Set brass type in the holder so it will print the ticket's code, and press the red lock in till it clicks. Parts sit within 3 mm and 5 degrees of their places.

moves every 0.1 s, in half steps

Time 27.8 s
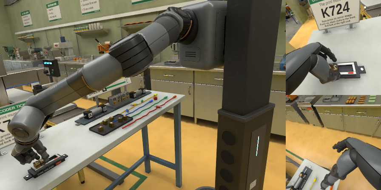C518 R577526596427568504540538583096t517487622i529606623m506607625r482607621e675524537 L400601398519594530595490472018t517478623i526429625m506456575r487460567e493514372

L510472515500514500500
L517470528500524500500
L525476543500536500500
L532482557501548498500
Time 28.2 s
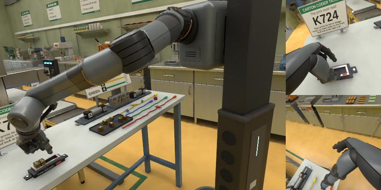C518 R577526596427568504540538583096t517487622i529606623m506607625r482607621e675524537 L404596404523594525589490455018t517478623i526429625m506456575r487460567e494512371

L538488565502556499500e485506510
L540492570502560501500
L544494573500562500500
L544492573501562498500
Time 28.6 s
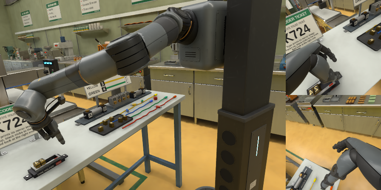C518 R577526596427568504540538583096t517487622i529606623m506607625r482607621e675524537 L413594419532594513560490421018t517478623i526429625m506456575r487460567e490514374

L544492571501562498500
L546494573501562498500e466500526
L546494571501560498500e465498528
L546494571501560498500e464500531
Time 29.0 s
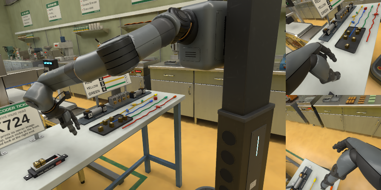C518 R577526596427568504540538583096t517487622i529606623m506607625r482607621e675524537 L422592433535594499523490403018t517478623i526429625m506456575r487460567e484515379

L548496572501562498500
L548498572500562500500
L548502572500560500500
L548504572501560498500
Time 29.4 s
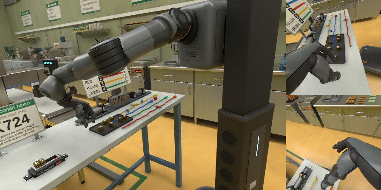C518 R577526597427568504540538583096t517487622i529606623m506607625r482607621e675524537 L434592450530594481470490405018t517478623i526429625m506456575r487460567e476516387

L549504570501562498500
L549504570500562500500
L551506571500560500500
L553506571501560498500
